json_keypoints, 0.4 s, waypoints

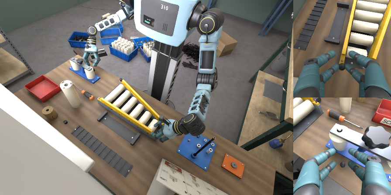R 284 -388 830, 57 34 -75, 50 -87 -1, 30, tips 19 -23 131, 19 23 131, -19 23 131, -19 -23 131. L 458 262 864, 13 -56 -82, -98 -22 0, 30, tips 19 23 131, 19 -23 131, -19 -14 130, -19 14 131. Base. Camera 767 350 1555, -53 -29 -80, -56 83 7
{"right": {"points": [215.3, -428.8, 919.4, 271.8, -366.7, 830.2, 296.5, -409.6, 829.7], "thumb": [18.6, -22.9, 131.0], "index": [18.6, 22.8, 131.0], "middle": [-18.6, 22.8, 130.8], "ring": [-18.6, -23.3, 130.8]}, "left": {"points": [442.5, 329.1, 962.5, 433.3, 256.1, 864.4, 481.8, 266.9, 864.5], "thumb": [18.6, 23.2, 131.4], "index": [18.6, -22.7, 131.3], "middle": [-18.6, -14.4, 130.1], "ring": [-18.6, 14.2, 130.7]}, "base": [0.0, 0.0, 0.000]}

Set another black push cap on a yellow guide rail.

{"right": {"points": [216.1, -429.4, 907.2, 272.6, -367.1, 818.1, 297.5, -410.4, 817.6], "thumb": [18.6, -23.4, 130.9], "index": [18.6, 22.9, 131.0], "middle": [-18.6, 22.9, 130.8], "ring": [-18.6, -23.4, 130.8]}, "left": {"points": [443.4, 321.7, 960.0, 435.0, 248.9, 861.7, 483.2, 260.1, 861.8], "index": [18.6, -22.8, 131.3], "middle": [-18.6, 0.1, 123.6], "ring": [-18.6, -0.9, 124.8]}, "base": [-0.1, 0.2, 0.000]}
